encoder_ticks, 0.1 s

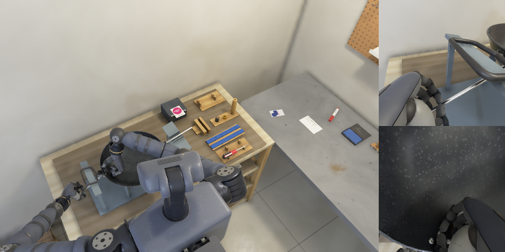R joints 53 -1 -50 64 65 -97 157, 530 116 168, -2 84 -54, -43 -50 -76, 0, tips 18 35 106, 19 54 108, 7 45 62, -10 43 56, -22 42 51. L joints 69 62 -110 94 129 0 -4, 537 234 94, 2 -62 -79, -100 2 -4, 0, tips 17 -41 105, 19 -56 107, 7 -45 63, -10 -43 56, -22 -41 51. Torso joints 773. Base. Camera -297 180 1478, 52 -33 -78, -51 -86 2
2653,2033,1483,2778,2792,947,3834,0,18,35,106,19,54,108,7,45,62,-10,43,56,-22,42,51,2834,2752,795,3117,3521,2043,1997,0,17,-41,105,19,-56,107,7,-45,63,-10,-43,56,-22,-41,51,773,0,0,2048

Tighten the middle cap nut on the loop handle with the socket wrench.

2654,2032,1483,2774,2791,948,3833,0,19,39,104,20,51,105,7,45,63,-10,43,56,-22,42,51,2759,2767,843,3153,3474,2173,1984,1,21,-62,92,28,-27,74,7,-45,63,-11,-42,56,-21,-41,52,773,0,0,2048
